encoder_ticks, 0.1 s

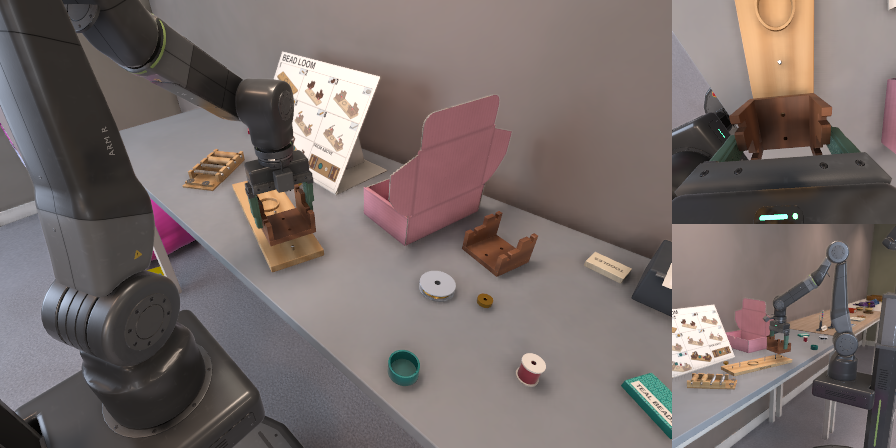R joints -24 17 110 0 53 -46, 392 77 94, 1 0 -100, 94 -33 1, 97. Torso joints 387. Base. Camera 54 -440 514, 55 59 -59, 72 -70 -3
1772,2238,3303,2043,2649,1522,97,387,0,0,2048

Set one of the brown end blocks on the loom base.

1771,2248,3305,2045,2634,1524,84,387,0,0,2048
